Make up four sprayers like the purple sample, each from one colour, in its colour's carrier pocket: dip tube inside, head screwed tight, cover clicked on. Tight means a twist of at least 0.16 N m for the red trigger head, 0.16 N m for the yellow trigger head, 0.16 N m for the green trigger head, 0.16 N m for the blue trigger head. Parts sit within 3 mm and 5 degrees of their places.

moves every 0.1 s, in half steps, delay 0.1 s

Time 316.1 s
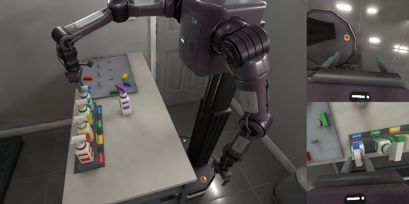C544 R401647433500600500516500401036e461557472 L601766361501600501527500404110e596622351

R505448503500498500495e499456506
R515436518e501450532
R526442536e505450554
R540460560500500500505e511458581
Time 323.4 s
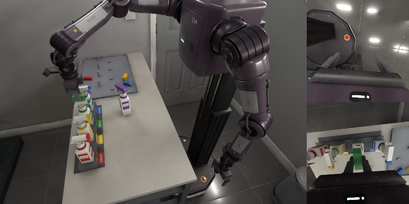C544 R409638405499600500478500598023e465545452 L601766361501600501527500404110e596622351

hold
R501500506
hold
hold
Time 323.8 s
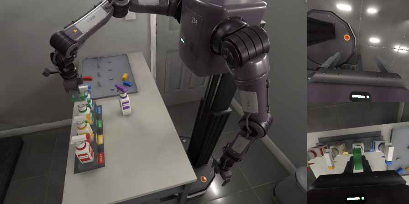C544 R409638405499600500478500598023e465545452 L601766361501600501527500404110e596622351

R503498504
hold
R503500504500500498500
R505506505
R505512505502502498500
R503512504
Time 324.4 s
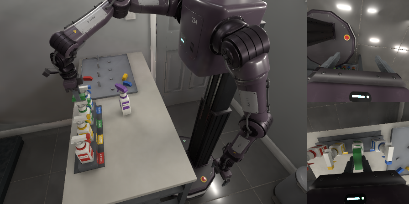C544 R409638405500600500478500598023e465546452 L601766361501600501527500404110e596622351

R502512502
R502512502
R503514504
R503516504e495522497
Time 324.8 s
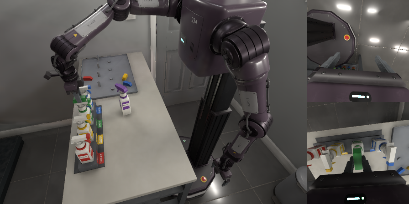C544 R409642405501600501479499598023e465548450 L601766361501600501527500404110e596622351

R503516504e500522498 Le498500498
R503512504e499514494
R502510502e501510496 Le496500503
R505510503e503512493
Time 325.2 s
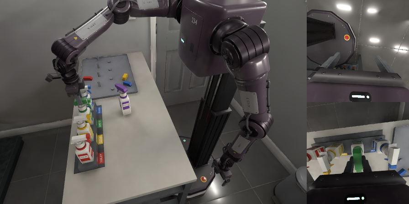C544 R409645405501600501479500598023e465552450 L601766361501600501527500404110e596622351

R503508504
R505508503500500500500
hold
hold
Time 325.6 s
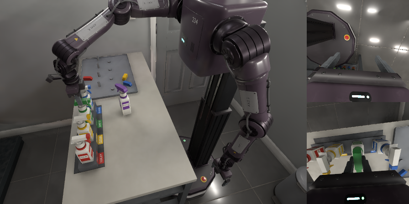C544 R409646405500600500479499598023e465552450 L601766361501600501527500404110e596622351

R503502504
R505496503
R505494503
R503490504
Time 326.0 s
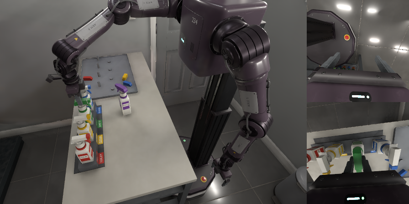C544 R409646405500600501479499598023e465551450 L601766361501600501527500404110e596622351

hold
R505494503
hold
R503498504500500498500
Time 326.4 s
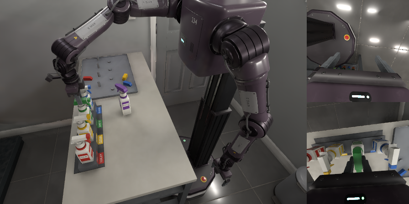C544 R409645405500600501479499598023e465551450 L601766361501600501527500404110e596622351

hold
hold
hold
hold
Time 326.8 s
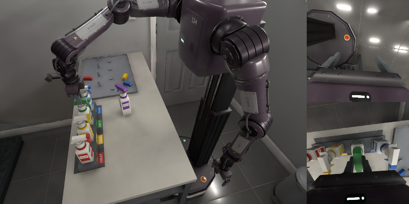C544 R409645405501600501479500598023e465551450 L601766361501600501527500404110e596622351

R507498505
hold
hold
hold
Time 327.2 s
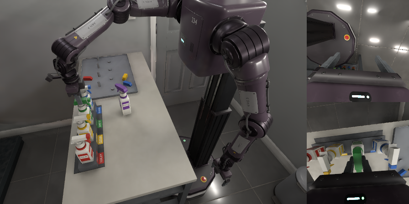C544 R409645405500600500479500598023e465551451 L601766361501600501527500404110e596622351

R507502503
R507506503
hold
R505500503
hold
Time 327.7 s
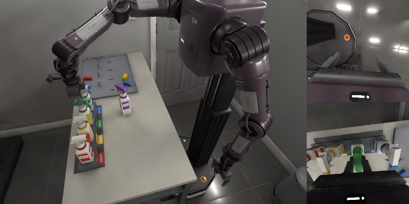C544 R409646405500600501479499598023e465551451 L601766361501600501527500404110e596622351

hold
R505500503500500500515
hold
hold
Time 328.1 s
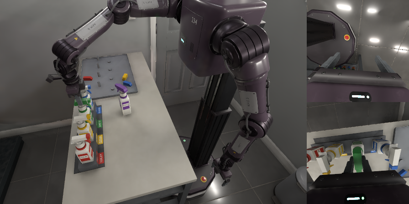C544 R409646405500600501479499598023e465551451 L601766361501600501527500404110e596622351

hold
hold
R503496504
hold
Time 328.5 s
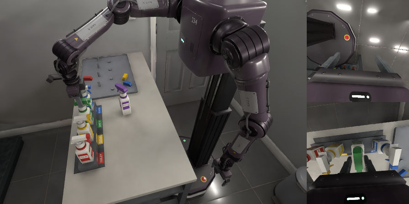C544 R409646405500600501479499598038e465551450 L601766361501600501527500404110e596622351

R503498504
hold
hold
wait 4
R500498502
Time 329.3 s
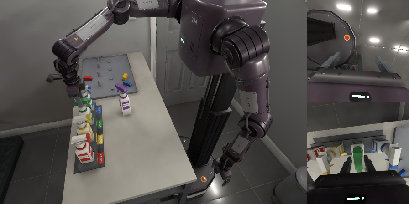C544 R410646405500600501479499598038e465551450 L601766361501600501527500404110e596622351

hold
hold
hold
R505472505
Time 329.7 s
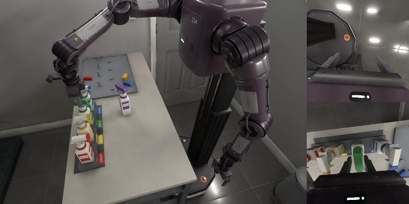C544 R409646405500600501479499598038e465552450 L601766361501600501527500404110e596622351

R506446509498502500504
R513440528498504500500
R527448554500506498500
R538464583500508498500
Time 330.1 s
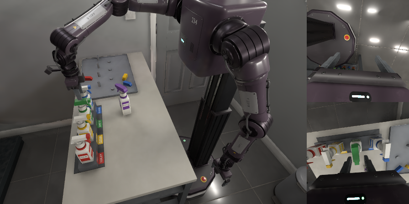C544 R411635409500600500481500598038e464545457 L601766361501600501527500404110e596622351

R546482606500512500500
R552496617500516500500
R556504619500520498500
R556514617500522498500e528498619
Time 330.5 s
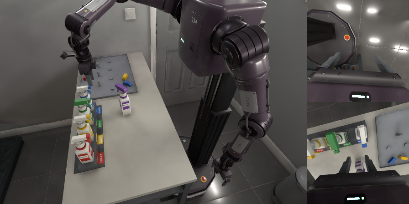C544 R422632432500600500491500600042e463538484 L601766361501600501527500404110e596622351

R553526615500524500500
R553538611500528500500
R550550609502530498500
R547562604502528498500
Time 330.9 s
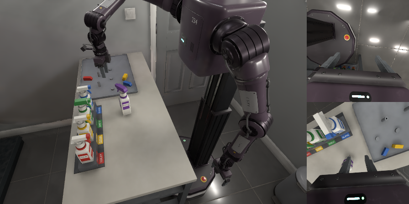C544 R434639457500600499511501599042e472540511 L601766361501600501527500404110e596622351

R546570598500528500500
R545576592500526500500e552548569
R543578590500522500500e552554558
R541580591500518500500e552542548
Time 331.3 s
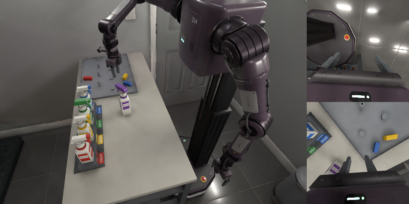C544 R444656479501600500532500595042e483550528 L601766361501600500527500404110e596622351

R540580587500516502500e553532542
R537576575500512502500e541528530
R528570560500510500500e523522515
R518558538
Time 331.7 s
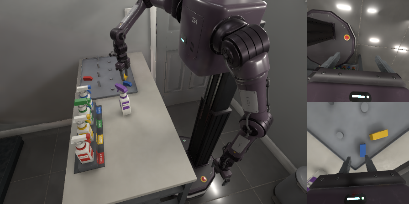C544 R452673497500600500542500591042e494558537 L601766361501600500527500404110e596622351

R509544517500504502500
R505524503
hold
hold
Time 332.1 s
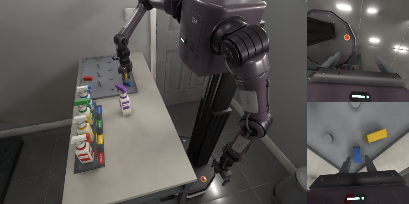C544 R454682501500600500544500590042e494561537 L601766361501600501527500404110e596622351

hold
hold
hold
hold
R499498494
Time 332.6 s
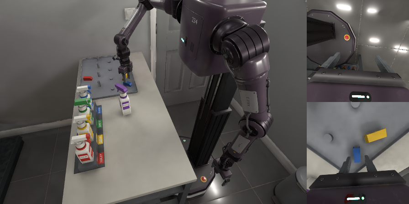C544 R454682501500600500544500590042e494561537 L601766361501600500527500404110e596622351

hold
hold
R504512497
R506526497502500500500
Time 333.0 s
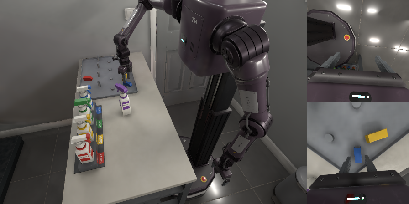C544 R453682500500600500544500590042e494561536 L601766361501600501527500404110e596622351

R506532497e488522488
R502530498500500500460
R502520500500500500460
R502510500500500500460
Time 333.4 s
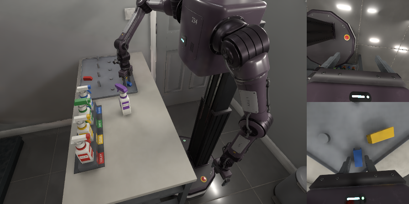C544 R454690500500600500544499590038e491565534 L601766361501600500527500404110e596622351

R504504497500500500462
hold
hold
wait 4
R500472498500504500500
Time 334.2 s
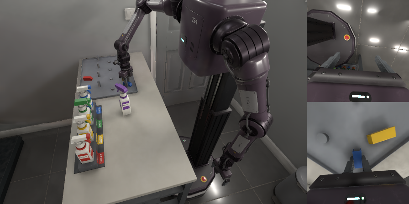C544 R454690500501600500544499590023e491565533 L601766361501600501527500404110e596622351

R497442492498512500500
R486416476500528500500
R473400460500542500500
R463396445500554500500
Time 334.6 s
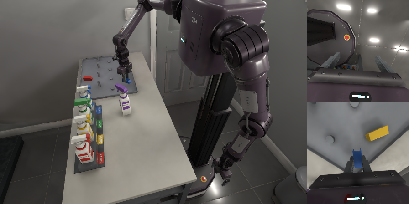C544 R451676496500600500558500582023e494561537 L601766361501600500527500404110e596622351

R457400436502566500500
R455406434502578498500
R457412438500584498500e458482466
R460422442500586500500e458480464
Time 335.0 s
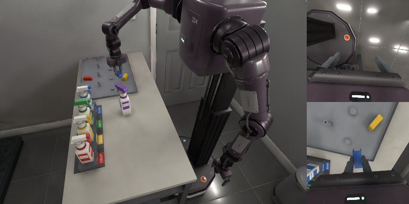C544 R441655483500600500592500540023e487557531 L601766361501600501527500404110e596622351

R462428443500586500500e461472460
R464436443500584500500e458460452
R460440440500586500500e456448444
R453446433500586500500e454442430
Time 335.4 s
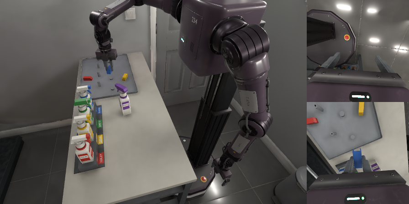C544 R432640471500600499597500476023e478548521 L601766361501600501527500404110e596622351

R450454427500584500500e454440414
R444464420500580500500e456456406
R439474415500574500500e457486400
R437488409500566500500e461496387
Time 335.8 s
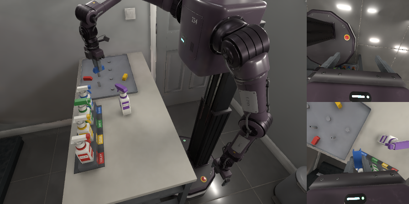C544 R419630454500600500564500423023e468539501 L601766361501600501527500404110e596622351

R434500407500556502500e467504374
R442512418500542502500
R457522434500530502500
R476532463498518502500
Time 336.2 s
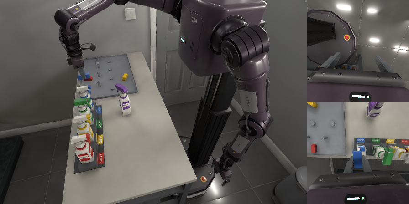C544 R406631437501600500532500405023e462541481 L601766361501600501527500404110e595622351

R492536491498508502500
R501524504
hold
R503500504500500500500
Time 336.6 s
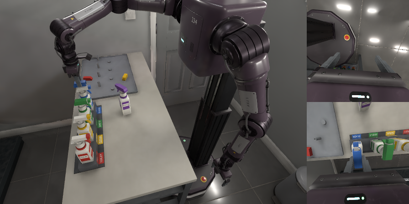C544 R402638432500600500524500403023e461547473 L601766361501600501527500404110e595622351

hold
hold
R502504502500502500500
R503510506
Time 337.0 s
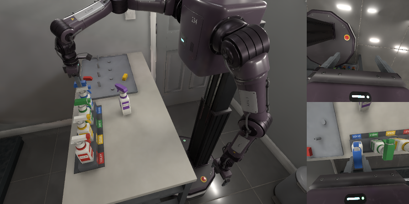C544 R402638432500600500524500403023e461547473 L601766361501600501527500404110e595622351

R503512506
R501510504
R502512502
R504514499
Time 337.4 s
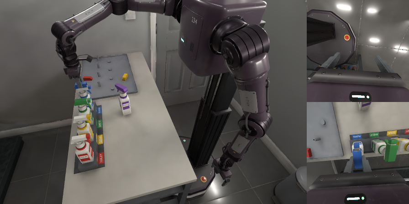C544 R402640433500600500523500403023e461549473 L601766361501600501527500404110e595622351

R504516499
R502516502
R502514502
R502512502
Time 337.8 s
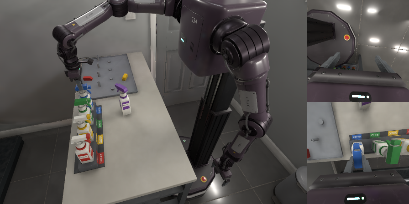C544 R402645432500600500523500403023e461551472 L601766361501600501527500404110e595622351

R502510502
R502508502
R504508501
hold
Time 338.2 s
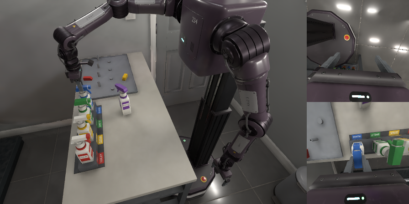C544 R402646432500600500523500403023e461552472 L601766361501600501527500404110e595622351

hold
R504502499500500498500
R504498499498500498500
R504494499
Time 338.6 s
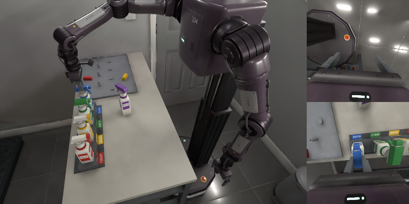C544 R402646432500600500523500403023e461552471 L601766361501600501527500404110e595622351

R504492499
hold
hold
R504496499
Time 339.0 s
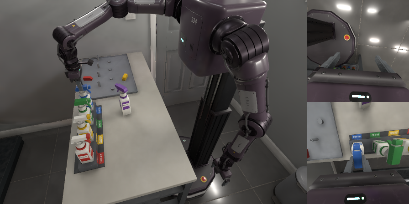C544 R402645432500600500523500403023e461552472 L601766361501600501527500404110e595622351

hold
hold
R504502499
R504506499498498500500
hold
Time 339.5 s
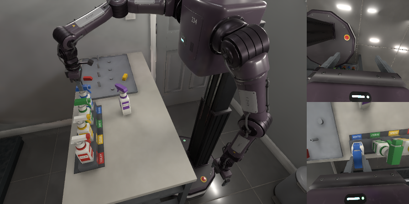C544 R402645432500600500523500403023e461552472 L601766361501600501527500404110e595622351

hold
hold
R502502500498502500515
hold
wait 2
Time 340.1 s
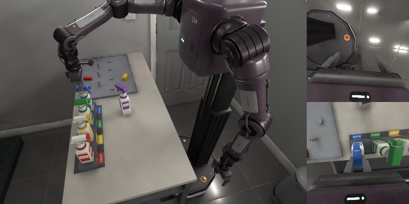C544 R402646432500600500523500403034e461552472 L601766361501600501527500404110e595622351

R502498502500500500500
hold
hold
hold
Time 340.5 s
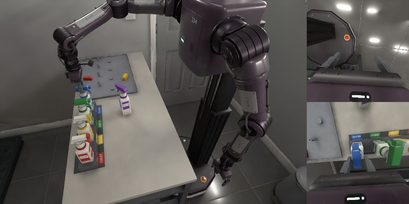C544 R402646432500600500523500403038e461552472 L601766361501600501527500404110e595622351

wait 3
R503500504
R505500505
hold
hold
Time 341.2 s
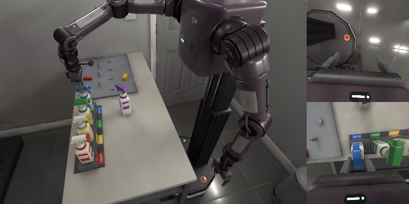C544 R403646432500600500523500403038e461552473 L601766361501600501527500404110e595622351

hold
R502472502500496500500
R505446505500490500504e503462506
R510438515500478500500
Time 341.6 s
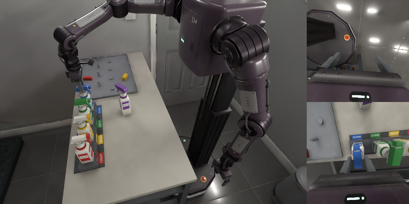C544 R403644433500600500525500403038e461551473 L601766361501600501527500404110e595622351

R517442530500466500500
R524466549500458500500
R531496566500450500500
R535522575500436500500
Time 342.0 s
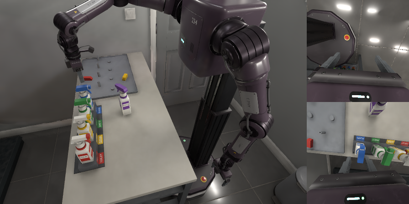C544 R406633439499600500547500412042e463541483 L601766361501600501527500404110e596622351

R537534575500422500500
R536534569502418500500e514508559
R532530562502416500500e516518558
R529530556500416500500e517518554
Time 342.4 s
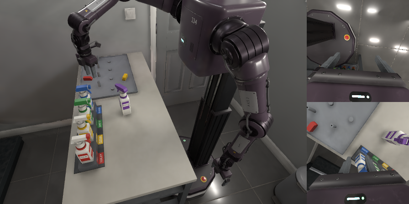C544 R413639455500600500587500450042e466540499 L601766361501600500527500404110e596622351

R527528552500416500500e515520544
R526526548500414500500e517524544
R526524546500414500500
R524522547502416500500
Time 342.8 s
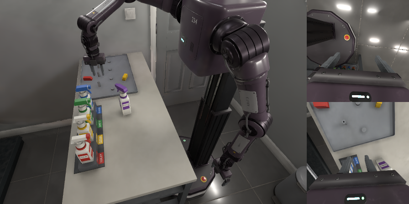C544 R419646466500600500599500514042e471545510 L601766361501600501527500404110e596622351

R524522545502416500500e517512532
R523522543500416500500e520524535
R524522545500416500500e522518535
R522522545500414500500e521518531
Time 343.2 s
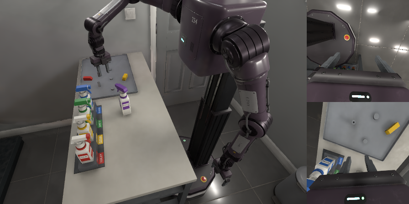C544 R425652478500600500564500577042e477548520 L601766361501600501527500404110e596622351

R524522545500414500500e523516531
R525524544500416500500e526518534
R525524544500416500500
R526526550500416500500
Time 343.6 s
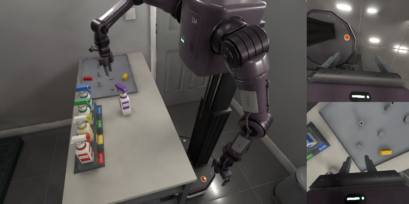C544 R429656487500600500512500599042e481551526 L601766361501600500527500404110e596622351

R525526553500416500500e529514532
R529528556500416500500e533520531
R532532562500414500500e540518534 Le498500502
R536538571498414500500e546520533
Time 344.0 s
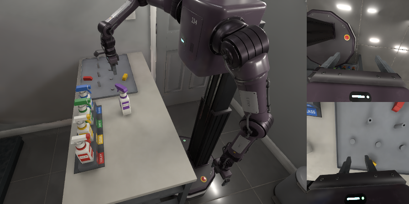C544 R435663499500600500449500586042e488554532 L601766361501600501527500404110e596622350

R540546581500418500500
R539550577500428502500
R533550564500442502500
R523546541500460500500
